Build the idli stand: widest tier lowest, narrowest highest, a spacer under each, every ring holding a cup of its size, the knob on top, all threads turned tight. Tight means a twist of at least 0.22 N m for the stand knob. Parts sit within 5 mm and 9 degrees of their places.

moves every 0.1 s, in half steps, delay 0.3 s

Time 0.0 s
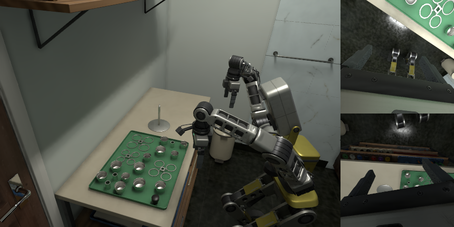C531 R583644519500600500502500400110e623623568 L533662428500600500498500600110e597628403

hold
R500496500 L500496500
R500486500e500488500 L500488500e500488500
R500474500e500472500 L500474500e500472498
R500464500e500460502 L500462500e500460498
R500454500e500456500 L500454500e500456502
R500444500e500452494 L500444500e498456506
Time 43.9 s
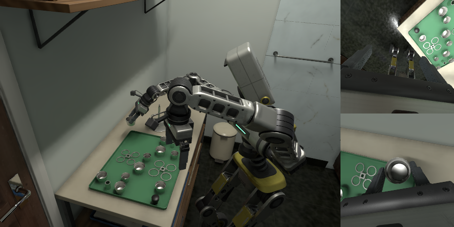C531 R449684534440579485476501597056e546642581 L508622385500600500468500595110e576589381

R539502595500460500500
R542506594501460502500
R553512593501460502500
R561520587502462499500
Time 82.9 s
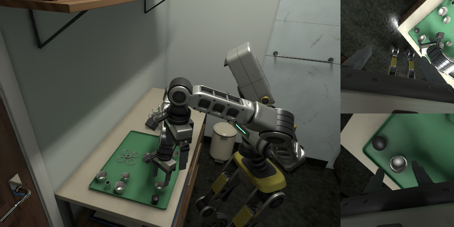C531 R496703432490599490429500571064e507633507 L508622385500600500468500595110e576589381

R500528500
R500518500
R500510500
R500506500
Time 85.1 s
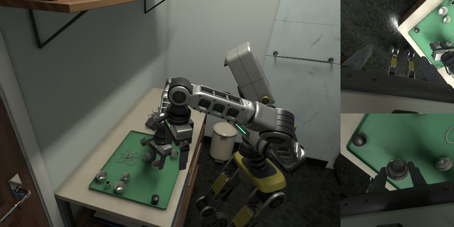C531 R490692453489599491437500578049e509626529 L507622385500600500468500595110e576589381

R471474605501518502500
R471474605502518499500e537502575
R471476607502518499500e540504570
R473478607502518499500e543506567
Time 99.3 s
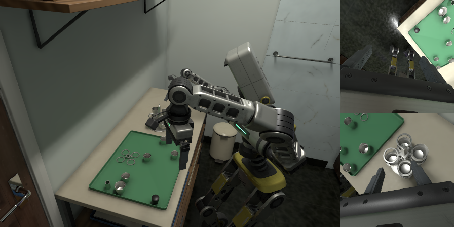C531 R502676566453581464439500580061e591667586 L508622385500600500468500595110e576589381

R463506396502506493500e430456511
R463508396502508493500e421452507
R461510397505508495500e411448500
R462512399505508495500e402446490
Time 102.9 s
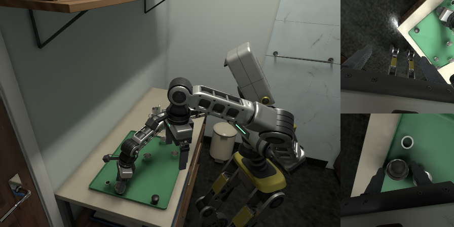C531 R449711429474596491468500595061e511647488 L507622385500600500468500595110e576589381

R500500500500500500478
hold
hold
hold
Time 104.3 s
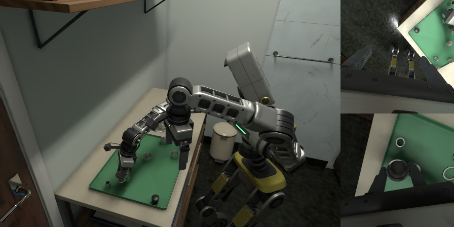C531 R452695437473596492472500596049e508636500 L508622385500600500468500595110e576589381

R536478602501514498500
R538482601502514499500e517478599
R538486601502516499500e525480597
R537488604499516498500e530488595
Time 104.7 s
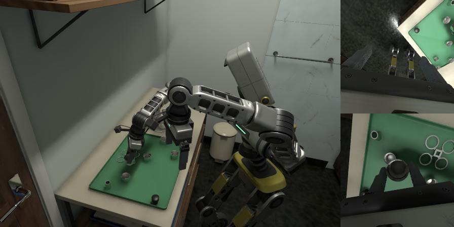C531 R460688458472596495482500598049e508629524 L507622385500600500468500595110e576589381

R537490604499516498500
R537492604501516498500
R536492602502518499500
R534492603500518500500
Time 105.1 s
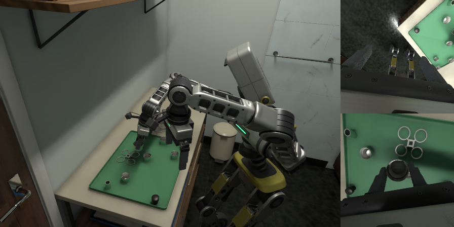C531 R468685479472596498493501600049e514627545 L507622385500600500468500595110e576589381

R535494604500516500500
R537494604501516498500
R536496602501516498500
R534496601502516499500
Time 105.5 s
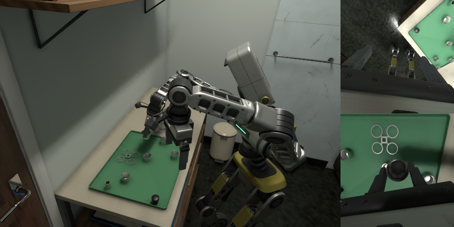C531 R475684501472596501506501600049e526630564 L507622385500600500468500595110e576589381

R534496603500516500500
R536498602500516500500
R536500602502514499500
R534500603502514499500
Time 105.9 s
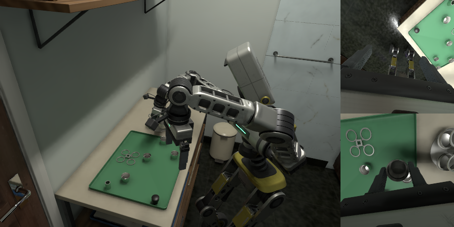C531 R483683523473596504517500598049e541637578 L507622385500600500468500595110e576589381

R532502601500514500500
R530504595500512500500e571552518
R524508579502508499500
R513508556502506499500
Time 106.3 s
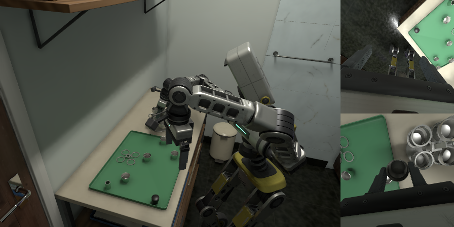C531 R491683545473596507528501596049e559647587 L507622385500600500468500595110e576589381

R507506531
hold
hold
hold
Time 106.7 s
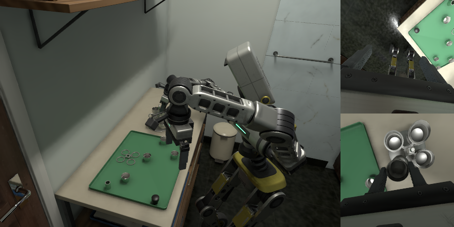C531 R494684558474596509532500595049e568654588 L508622385500600500468500595110e576588381

R500514500
R499528502
R499538502
R500540500
R502534499
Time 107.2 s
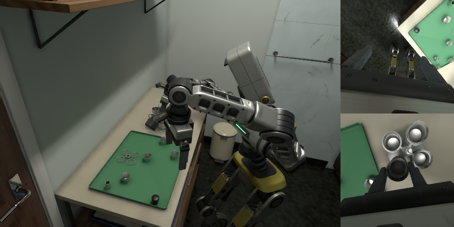C531 R494686558474596509532500595049e568654588 L508622385500600500468500595110e576588381

R500524500
R500512500
R500506500500500500510
R500502500500500500509
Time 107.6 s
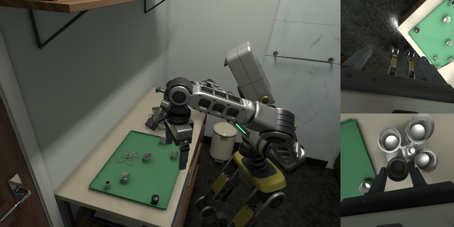C531 R494694558474596509532500595049e570654588 L508622385500600500468500595110e576588381

hold
hold
hold
hold
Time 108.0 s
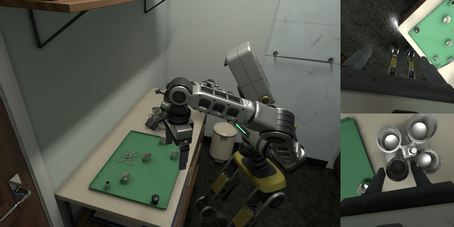C531 R494695558474596509532500595058e570654588 L507622385500600500468500595110e576588381

R512480497
R522460490
R530450473
R531454454499498498503e483498498
R520482428498492494500e464486497
R505514412497484490504e446470494
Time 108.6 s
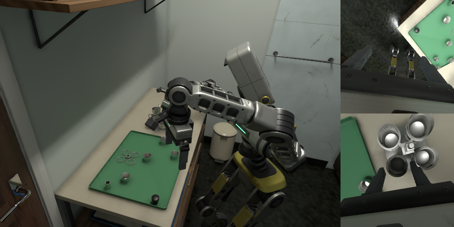C531 R497690556474596509532500595058e571655588 L508622385500600500468500595110e576588381

R496536404497478488500
R493544407497476488500
R493548413497478488500
R491552422497480490500
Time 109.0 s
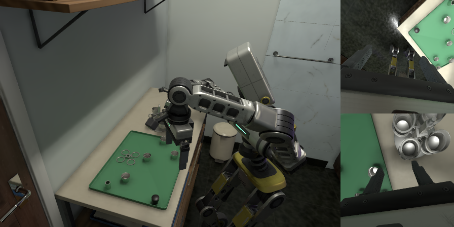C531 R500688541477597506524499597065e560649587 L507622385500600500468500595110e576589381

R492548440498484492500
R494538462498488494500
R497520482
hold
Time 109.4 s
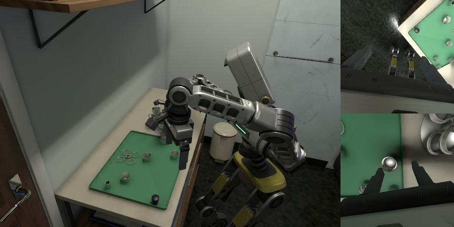C531 R499698523484599502509499600065e546642581 L507622385500600500468500595110e576589381

R500500500
hold
R500502500
R500516500
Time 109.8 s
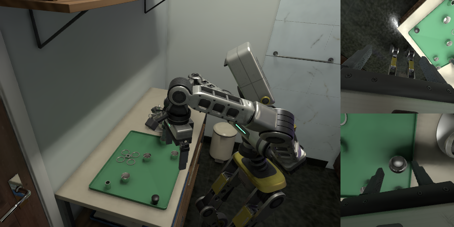C531 R498702519486599501505500600065e543641580 L508622385500600500468500595110e576589381

R500532500
R501538502
R502536501
R502528499
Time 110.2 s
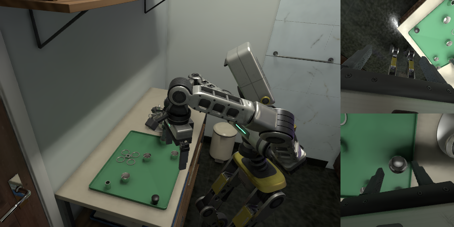C531 R498704519486599501505500600065e543641580 L508622385500600500468500595110e576589381

R500518500
R500510500
hold
hold
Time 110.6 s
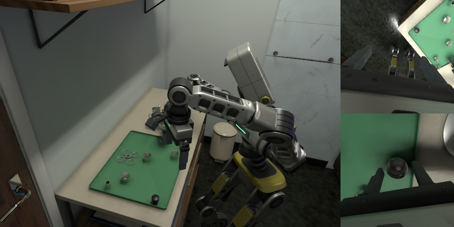C531 R498711519486599501505500600065e542642579 L508622385500600500468500595110e576589381

R500500500500500500474
hold
hold
hold
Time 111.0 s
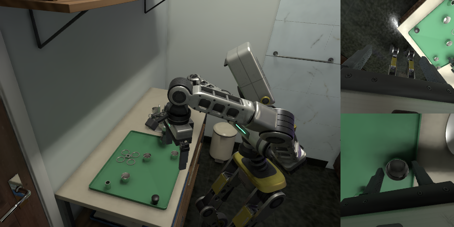C531 R498712519486599501505500600065e542642579 L508622385500600500468500595110e576589381

hold
hold
R500476500
R499450502
R491428511500504500500
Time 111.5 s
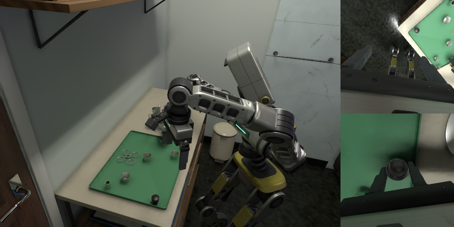C531 R498712519486599501505500600048e542642579 L508622385500600500468500595110e576589381

R480420526500508500500
R467426546500514500500
R455436564500518500500
R450446574500522500500
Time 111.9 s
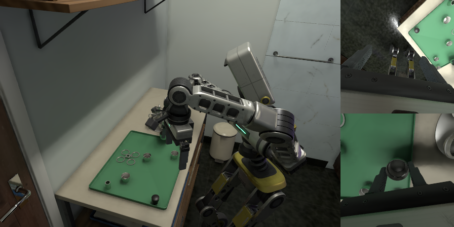C531 R496698522486599501508500600048e545642581 L508622385500600500468500595110e576589381

R449454580500522500500
R451462584500522500500
R453468586502522499500
R458478588502522501500
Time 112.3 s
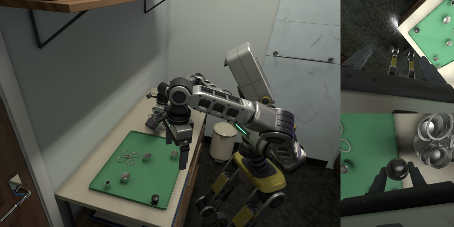C531 R486686537487599503523501597048e548642582 L507622385500600500468500595110e576589381

R468492588502520501500
R486510570501514502500
R503522547500508500500
R506516523500504500500
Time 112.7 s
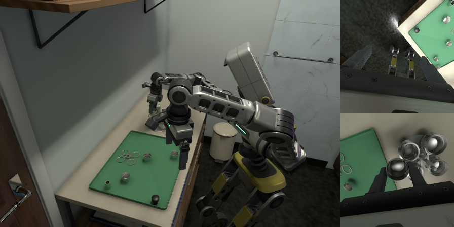C531 R478682556487599505538500593048e549642583 L507622385500600500468500595110e576589381

hold
hold
hold
R499514498
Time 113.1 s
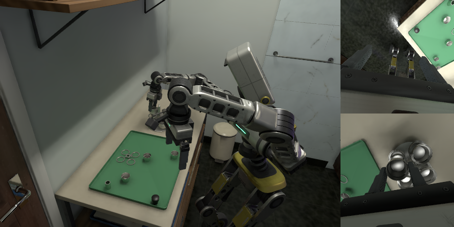C531 R478685562487599505542501591048e552643584 L508622385500600500468500595110e576589381

R501530498
R502540499
R500540500
R500534500
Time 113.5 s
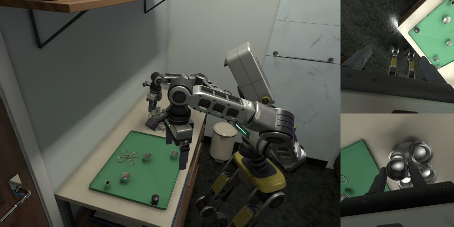C531 R478688562488599505542500591048e552644584 L507622385500600500468500595110e576589381

R500524500
R500512500
R500504500500500500510
R500500500502500499509
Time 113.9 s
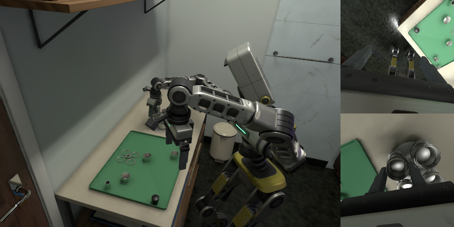C531 R478695562488599505541500591048e553644585 L507622385500600500468500595110e576589381

hold
R500500500
hold
hold
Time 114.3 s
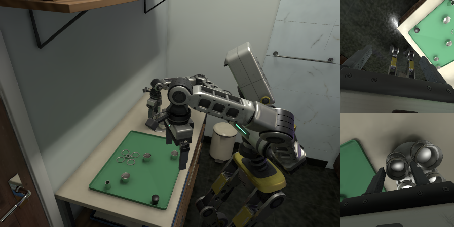C531 R478695562488599506541500591057e553644584 L507622385500600500468500595110e576589381

R500474500
R499448496
R490438470501496504500
R480448441502490506500
R470470413502484508500
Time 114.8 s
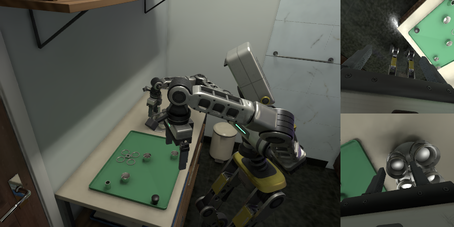C531 R478690562488599506541500591057e552644584 L507622385500600500468500595110e576589381

R464492398503480510500
R462504392503480510500
R462508392503478510500e441476458
R462510392503476512500e445478457
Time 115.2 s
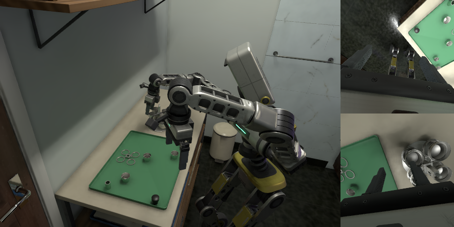C531 R472683545481598506532500595057e543640580 L508622385500600500468500595110e576589381

R462510392502476514496e446482453
R463514390501476512500e446486448
R462514392499476513493e447486442
R462514392500474515500
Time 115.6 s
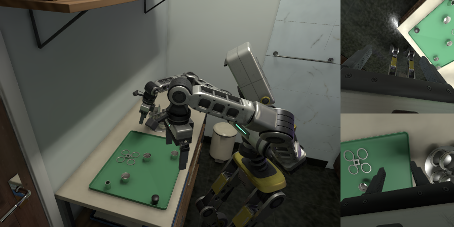C531 R464685522472596505515500599053e531636570 L508622385500600500468500595110e576588381

R462514392500474515494
R463514390497474513500
R462516390497474513500
R463516390498474515500
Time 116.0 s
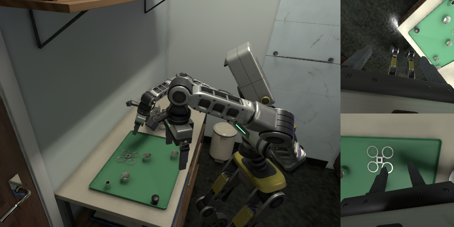C531 R456688499463593499497500600040e520634557 L508622385500600500468500595110e576589381

R463516390498474515500
R464518392495474514500
R462520392495476512500
R462520392495478512500e479516415
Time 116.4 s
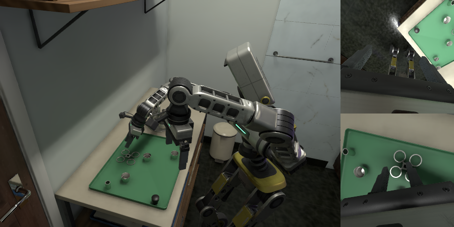C531 R448692475455589490478500597040e511636541 L508622385500600500468500595110e576589381

R464520392495478512500e484516411
R465522394497480511500
R466524399496482509500
R473522418496486507500
